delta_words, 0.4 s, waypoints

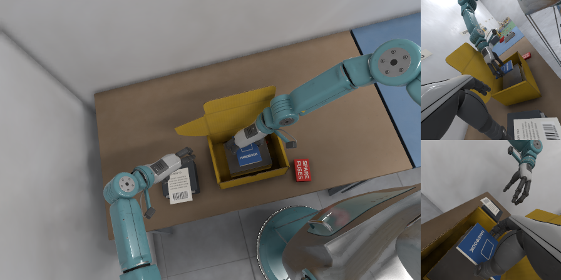R 20 961 301, -1 100 -1, -97 -1 -22, 70, tips 15 5 125, 21 90 126, 4 90 125. L -192 899 220, 8 98 18, -74 18 -65, 96, tips 15 12 123, 21 -106 124, 4 -106 125. Base. Camera 1096, -10 94 32, 99 10 0

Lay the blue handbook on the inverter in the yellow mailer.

R down 47 tipaway 0 close 15t500509500i500494500m500496500 L right 0 B500500500
